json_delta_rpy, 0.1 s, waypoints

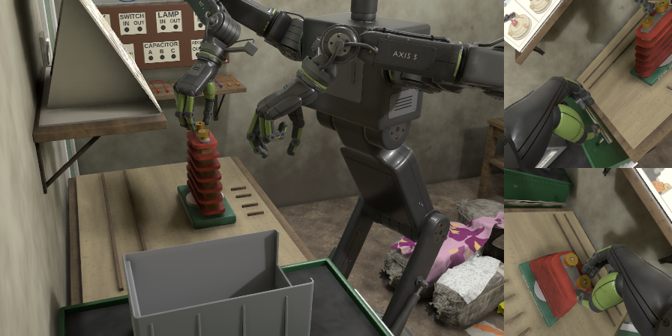R 457 -91 221, 0 -2 -100, 98 22 0, 31, tips 15 24 124, 24 70 126, 7 70 125, -10 41 65, -22 39 59. L 475 216 254, -1 0 -100, -82 58 0, 35, tips 15 -22 125, 24 -72 125, 6 -72 125, -10 -40 66, -21 -39 60. Base. Camera 1092 956 630, -55 -73 -40, -80 61 -1

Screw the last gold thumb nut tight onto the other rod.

{"right": {"position": {"x": 0.5, "y": -1.8, "z": -1.7}, "rotation": {"roll": 0.5, "pitch": 0.5, "yaw": 29.8}, "grip": 0.33, "thumb": {"thumb_x": 0.3, "thumb_y": 0.2, "thumb_z": 0.0}, "index": {"index_x": 0.0, "index_y": -1.4, "index_z": -0.3}, "middle": {"middle_x": -0.9, "middle_y": -0.9, "middle_z": 0.3}, "ring": {"ring_x": 0.0, "ring_y": -0.1, "ring_z": 0.6}, "little": {"little_x": 1.0, "little_y": 0.0, "little_z": 1.2}}, "left": {"position": {"x": 0.1, "y": 0.3, "z": 0.4}, "rotation": {"roll": -0.2, "pitch": -0.2, "yaw": -0.2}, "grip": 0.37, "thumb": {"thumb_x": 0.2, "thumb_y": 0.0, "thumb_z": 0.0}, "index": {"index_x": 0.0, "index_y": 0.5, "index_z": -0.3}, "middle": {"middle_x": -0.2, "middle_y": -0.5, "middle_z": -0.4}, "ring": {"ring_x": -0.1, "ring_y": -0.5, "ring_z": -0.6}, "little": {"little_x": -0.5, "little_y": -0.1, "little_z": -0.6}}, "base": {"forward": 0.0, "left": -0.4, "turn_left": 0.0}}
